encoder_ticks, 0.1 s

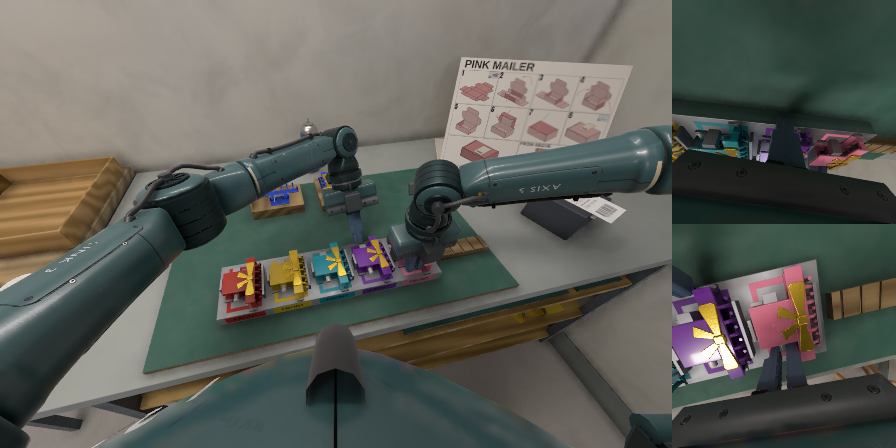R joints 102 38 -116 116 -96 72 64, 405 -158 887, 8 -8 -99, 23 -97 10, 8. L joints 76 -2 -81 45 100 -95 -122, 484 -50 879, -41 -21 -89, 23 -97 13, 0. Torso joints 380. Base. Head 0 46. Camera 108 0 1309, 70 0 -72, 0 -100 0
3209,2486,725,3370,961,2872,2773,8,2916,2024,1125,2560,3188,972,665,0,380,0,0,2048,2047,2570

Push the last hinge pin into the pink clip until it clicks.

3204,2477,729,3343,963,2866,2755,0,2904,2020,1120,2554,3183,981,659,0,379,0,0,2048,2048,2570
